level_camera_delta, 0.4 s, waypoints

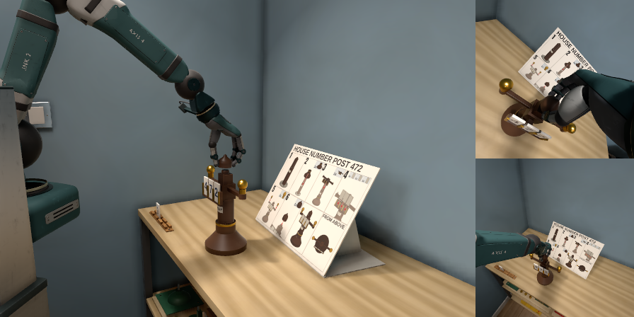R -36 203 985, -5 100 -2, 91 5 41, 32, tips 15 22 124, 24 68 125, 6 69 125. Base. Camera 1278, 0 19 98, 100 0 0

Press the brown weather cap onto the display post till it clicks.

R500507497501499495485t502526493i498488497m499487495 B500500500
